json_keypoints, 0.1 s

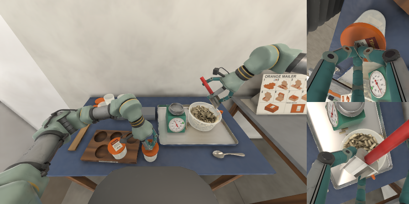R 538 -300 1049, 27 38 -89, 73 -68 -7, 88, tips 0 -11 147, 67 40 145, -53 42 145. L 351 10 889, -18 -34 -92, 46 80 -38, 0, tips 0 8 143, 4 -3 145, -7 -4 145. Base. Head 0 40. Camera 110 -1 1368, 76 0 -65, 0 -100 0
{"right": {"points": [505.3, -345.5, 1154.9, 498.7, -263.3, 1052.2, 577.4, -337.5, 1044.9], "thumb": [0.0, -10.7, 147.1], "index": [67.0, 40.5, 144.6], "middle": [-53.4, 41.7, 145.2]}, "left": {"points": [372.6, 50.8, 1000.3, 355.6, 18.5, 885.6, 346.4, 2.5, 893.2], "thumb": [0.0, 7.7, 143.5], "index": [4.1, -3.3, 145.1], "middle": [-6.7, -3.8, 145.3]}, "base": [0.0, 0.0, 0.000], "head": [0.000, 0.699]}

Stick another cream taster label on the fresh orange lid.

{"right": {"points": [505.6, -345.1, 1155.1, 504.3, -268.1, 1051.9, 572.3, -332.2, 1045.7], "thumb": [0.0, 11.7, 133.4], "index": [65.9, 30.9, 146.2], "middle": [-48.4, 20.5, 146.8]}, "left": {"points": [371.4, 49.2, 995.1, 354.9, 19.0, 879.6, 344.3, 0.3, 888.2], "thumb": [0.0, 15.2, 149.5], "index": [10.1, -5.8, 145.1], "middle": [-12.2, -7.3, 145.3]}, "base": [0.1, 0.1, 0.000], "head": [0.001, 0.699]}
